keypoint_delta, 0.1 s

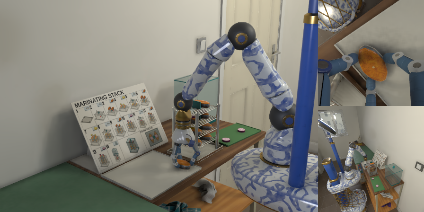R 88 675 1376, 0 100 0, -97 0 23, 50, tips 0 -33 146, 28 16 147, -29 17 147. Base. Camera 704, 0 30 95, 100 1 0

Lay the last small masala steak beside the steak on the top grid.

R500500500485500503515500496t500504499i493496498m507496498 B500500500
